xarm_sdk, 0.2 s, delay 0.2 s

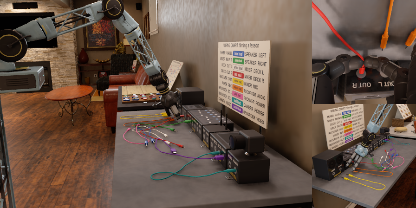R 904 190 31, 43 5 -90, 10 99 10, 0, tips 0 -13 158, 30 106 172, 0 8 160, -30 110 168. Camera 285 -1398 469, 29 94 -20, 95 -30 -3
arm.set_servo_cartesian([904.3, 190.5, 31.2, 173.9, 25.0, 171.9])
arm.set_gripper_position(0)
arm.move_thumb(0.0, -12.9, 157.5)
arm.move_index(30.3, 105.6, 171.8)
arm.move_middle(0.0, 8.4, 159.6)
arm.move_ring(-30.3, 110.3, 168.3)

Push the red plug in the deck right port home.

arm.set_servo_cartesian([913.1, 189.4, 31.6, 173.9, 25.0, 171.9])
arm.move_thumb(0.0, 1.2, 148.4)
arm.move_index(30.3, 104.7, 172.3)
arm.move_middle(0.0, -13.5, 144.5)
arm.move_ring(-30.3, 98.4, 175.1)
